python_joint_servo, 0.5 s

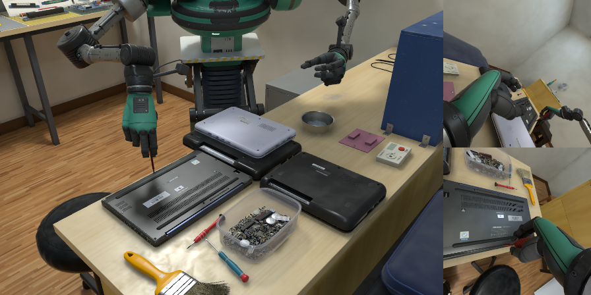R joints 47 50 -44 106 43 -80 37, 531 -233 89, -16 -6 -99, 99 3 -16, 9, tips 15 33 124, 24 59 125, 5 56 125, -10 43 56, -22 42 51. L joints -66 59 31 138 41 22 95, 363 211 207, 37 -93 -2, -93 -36 -3, 42, tips 15 -18 124, 23 -75 126, 6 -75 125, -10 -40 66, -21 -39 60. Torso joints 227. Base. Camera 1373 -137 584, -85 8 -51, 11 99 -2
right.servo_j([0.829, 0.875, -0.761, 1.858, 0.742, -1.404, 0.652])
right.gripper.move(0.009)
right.move_thumb(0.015, 0.033, 0.124)
right.move_index(0.024, 0.059, 0.125)
right.move_middle(0.005, 0.056, 0.125)
right.move_ring(-0.010, 0.043, 0.056)
right.move_little(-0.022, 0.042, 0.051)
left.servo_j([-1.157, 1.022, 0.549, 2.402, 0.717, 0.386, 1.655])
left.gripper.move(0.042)
left.move_thumb(0.015, -0.018, 0.124)
left.move_index(0.023, -0.075, 0.126)
left.move_middle(0.006, -0.075, 0.125)
left.move_ring(-0.010, -0.040, 0.066)
left.move_little(-0.021, -0.039, 0.060)
torso.move(0.227)
base.move(0.000, 0.000, 0.000)

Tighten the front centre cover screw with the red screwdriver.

right.servo_j([0.846, 0.690, -0.755, 1.792, 0.477, -1.804, 1.308])
right.gripper.move(0.001)
right.move_thumb(0.017, 0.049, 0.119)
right.move_index(0.022, 0.049, 0.122)
right.move_middle(0.006, 0.053, 0.124)
right.move_ring(-0.010, 0.044, 0.056)
right.move_little(-0.021, 0.042, 0.050)
left.servo_j([-1.154, 1.023, 0.548, 2.402, 0.718, 0.384, 1.654])
left.move_thumb(0.015, -0.018, 0.125)
left.move_ring(-0.010, -0.041, 0.066)
